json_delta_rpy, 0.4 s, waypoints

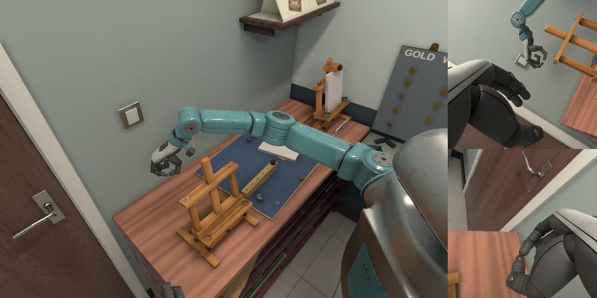R 668 -374 1074, -4 3 -100, 100 2 -4, 3, tips 18 33 106, 19 58 108, 6 45 64. L 600 35 1082, 42 -54 -73, -8 78 -62, 42, tips 15 -18 124, 24 -76 126, 6 -76 126. Base. Camera 452 251 1696, 3 -77 -64, -100 1 -6

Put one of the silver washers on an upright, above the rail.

{"right": {"position": {"x": -40.2, "y": 57.8, "z": 3.3}, "rotation": {"roll": 4.4, "pitch": 2.2, "yaw": 9.3}, "grip": 0.00, "thumb": {"thumb_x": -0.6, "thumb_y": 3.1, "thumb_z": -2.0}, "index": {"index_x": -0.1, "index_y": -2.8, "index_z": -2.0}, "middle": {"middle_x": 0.0, "middle_y": 0.0, "middle_z": -0.1}}, "left": {"position": {"x": -2.8, "y": 6.4, "z": -2.6}, "rotation": {"roll": 0.0, "pitch": 0.0, "yaw": 0.5}, "thumb": {"thumb_x": 0.0, "thumb_y": 0.4, "thumb_z": 0.0}, "index": {"index_x": -0.1, "index_y": 0.1, "index_z": 0.0}, "middle": {"middle_x": -0.2, "middle_y": -0.5, "middle_z": -0.1}}, "base": {"forward": 0.1, "left": 0.1, "turn_left": 0.0}}
